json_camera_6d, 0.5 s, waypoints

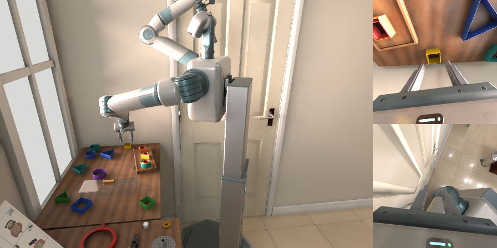R 159 -505 1429, 40 78 47, 34 35 -87, 41. L -429 114 1702, -8 67 73, -97 10 -20, 65. Base. Camera 807, -2 -93 -38
{"right": {"position": [0.159, -0.505, 1.429], "rotation": [0.849, -0.513, 0.127, 0.342, 0.350, -0.872], "gripper": 0.041}, "left": {"position": [-0.429, 0.114, 1.702], "rotation": [0.213, 0.732, -0.647, -0.974, 0.103, -0.204], "gripper": 0.065}, "base": [0.000, 0.000, 0.000]}

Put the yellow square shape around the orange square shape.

{"right": {"position": [0.159, -0.506, 1.429], "rotation": [0.852, -0.508, 0.124, 0.337, 0.353, -0.873], "gripper": 0.041}, "left": {"position": [-0.427, 0.153, 1.719], "rotation": [0.213, 0.732, -0.647, -0.974, 0.103, -0.204], "gripper": 0.065}, "base": [0.000, 0.000, -0.001]}
